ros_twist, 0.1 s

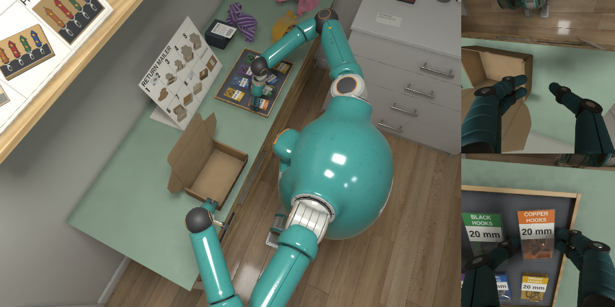R 374 -293 872, -1 1 -100, -11 99 1, 55, tips 0 -38 145, 12 36 147, -12 34 146. L 310 312 1018, 16 -26 -95, 1 97 -26, 35, tips 0 26 146, 12 -25 147, -12 -25 147. Base. Camera 77 483 2032, 23 -37 -90, -90 -43 -5

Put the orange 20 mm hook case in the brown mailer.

right_twist: {linear: {x: 0.003, y: 0.004, z: 0.019}, angular: {x: 0.00, y: 0.00, z: 0.00}}
right_gripper: {position: 0.039}
right_thumb: {thumb_x: 0.000, thumb_y: -0.027, thumb_z: 0.002}
right_index: {index_x: 0.000, index_y: 0.034, index_z: 0.000}
right_middle: {middle_x: 0.000, middle_y: 0.012, middle_z: 0.000}
left_twist: {linear: {x: 0.000, y: 0.000, z: 0.000}, angular: {x: 0.00, y: 0.00, z: 0.00}}
left_gripper: {position: 0.035}
left_thumb: {thumb_x: 0.000, thumb_y: 0.000, thumb_z: 0.000}
left_index: {index_x: 0.000, index_y: 0.000, index_z: 0.000}
left_middle: {middle_x: 0.000, middle_y: 0.000, middle_z: 0.000}
cmd_vel: {linear: {x: 0.000, y: 0.000}, angular: {z: 0.00}}
